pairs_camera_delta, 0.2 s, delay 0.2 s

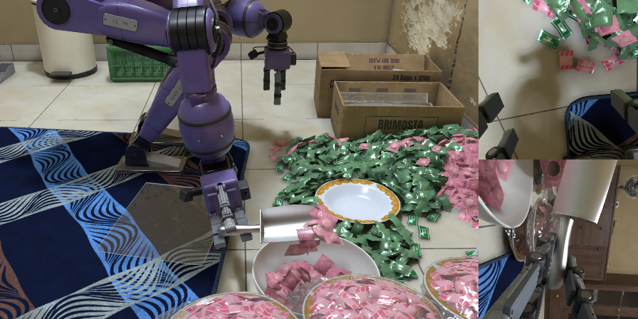R -16 140 969, 16 47 -87, -17 -85 -49, 19. L 122 -209 1637, 0 88 47, 0 47 -88, 128. Camera 745, 0 -88 -47

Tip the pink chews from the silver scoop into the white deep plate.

R: position x=+0 y=-7 z=-2 rotation rx=-1.9 ry=+1.0 rz=-3.0 grip=-19 | L: position x=+0 y=+0 z=+0
